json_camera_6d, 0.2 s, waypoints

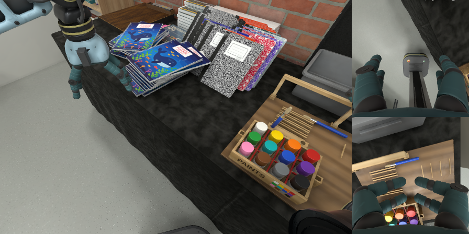R 552 -18 490, 12 56 82, 55 65 -52, 13, tips 19 -15 109, 19 15 109, -19 15 109, -19 -15 109. L -192 -83 442, 0 63 78, 98 -17 14, 112, tips 19 66 131, 19 -66 131, -19 -66 131, -19 66 131. Base. Camera 528, 0 -63 -78
{"right": {"position": [0.552, -0.018, 0.490], "rotation": [0.825, -0.517, 0.229, 0.552, 0.648, -0.524], "gripper": 0.013, "thumb": [0.019, -0.015, 0.109], "index": [0.019, 0.015, 0.109], "middle": [-0.019, 0.015, 0.109], "ring": [-0.019, -0.015, 0.109]}, "left": {"position": [-0.192, -0.083, 0.442], "rotation": [-0.215, -0.758, 0.616, 0.977, -0.166, 0.135], "gripper": 0.112, "thumb": [0.019, 0.066, 0.131], "index": [0.019, -0.066, 0.131], "middle": [-0.019, -0.066, 0.131], "ring": [-0.019, 0.066, 0.131]}, "base": [0.000, 0.000, 0.000]}

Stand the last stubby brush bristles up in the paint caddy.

{"right": {"position": [0.582, -0.012, 0.498], "rotation": [0.982, -0.179, 0.055, 0.173, 0.761, -0.625], "gripper": 0.013, "thumb": [0.019, -0.015, 0.109], "index": [0.019, 0.015, 0.109], "middle": [-0.019, 0.015, 0.109], "ring": [-0.019, -0.014, 0.108]}, "left": {"position": [-0.193, -0.082, 0.442], "rotation": [-0.215, -0.758, 0.616, 0.977, -0.167, 0.135], "gripper": 0.112, "thumb": [0.019, 0.066, 0.131], "index": [0.019, -0.066, 0.131], "middle": [-0.019, -0.066, 0.131], "ring": [-0.019, 0.066, 0.131]}, "base": [0.000, 0.000, 0.001]}
